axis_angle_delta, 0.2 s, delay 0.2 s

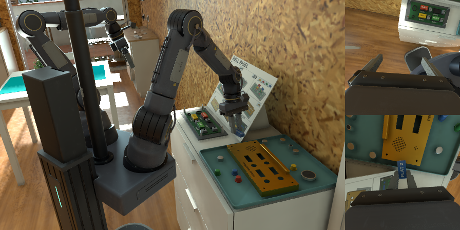R 420 -309 890, -7 -20 -98, -94 34 0, 21. L 336 212 1123, 27 -15 -95, -50 -86 0, 110. Base. Camera -556 -875 1493, 66 62 -43, 66 -75 -7

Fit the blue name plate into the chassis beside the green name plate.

right position: 3.5 10.1 -0.1; rotation: -0.02 -0.01 -1.00 7.6; gripper: 0.0
left position: 0.0 0.0 0.0; rotation: -0.61 -0.75 -0.24 0.1
base: 0.0 0.0 0.0
